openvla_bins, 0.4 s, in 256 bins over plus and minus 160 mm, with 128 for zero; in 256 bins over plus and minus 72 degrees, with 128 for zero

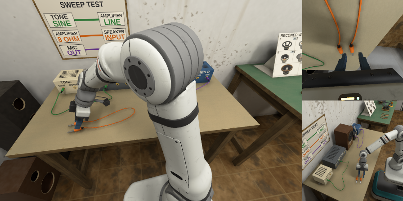R -333 103 563, -46 77 43, 40 62 -67, 34. Base. Camera 1331, 0 -73 -68

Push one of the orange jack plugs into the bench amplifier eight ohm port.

121 146 144 128 127 128 78 128 128 128
